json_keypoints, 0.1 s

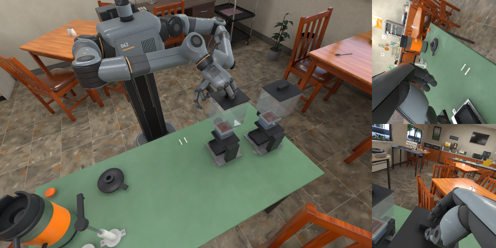R 609 159 395, 18 40 -90, 98 -17 12, 11, tips 17 31 123, 25 59 125, 6 58 124, -14 43 56. L 457 168 223, 54 -6 -84, 11 99 0, 71, tips 17 -3 124, 28 -90 125, 6 -90 124, -13 -40 66. Base. Camera 974 -253 840, -57 32 -76, 55 83 -7
{"right": {"points": [586.4, 111.7, 502.8, 593.4, 161.8, 392.9, 623.6, 156.5, 396.8], "thumb": [17.1, 31.1, 123.2], "index": [24.5, 58.6, 124.5], "middle": [5.6, 58.4, 124.3], "ring": [-13.6, 43.0, 56.1]}, "left": {"points": [391.8, 175.1, 324.1, 461.7, 213.2, 223.5, 451.9, 123.1, 223.4], "thumb": [17.0, -2.9, 123.8], "index": [27.5, -89.9, 124.6], "middle": [5.6, -90.2, 124.2], "ring": [-13.1, -40.0, 66.3]}, "base": [0.0, 0.0, 0.000]}

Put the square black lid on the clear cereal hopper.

{"right": {"points": [586.2, 110.2, 491.7, 598.9, 159.2, 382.5, 618.4, 155.8, 385.1], "thumb": [18.9, 47.2, 118.3], "index": [23.6, 50.2, 121.5], "middle": [5.6, 52.2, 121.8], "ring": [-13.4, 43.1, 56.1]}, "left": {"points": [391.8, 174.6, 324.2, 461.7, 213.0, 223.6, 451.8, 122.3, 223.5], "thumb": [17.1, -2.3, 123.7], "index": [27.1, -90.1, 124.6], "middle": [5.6, -90.4, 124.3], "ring": [-13.4, -40.7, 65.7]}, "base": [0.0, 0.0, 0.001]}
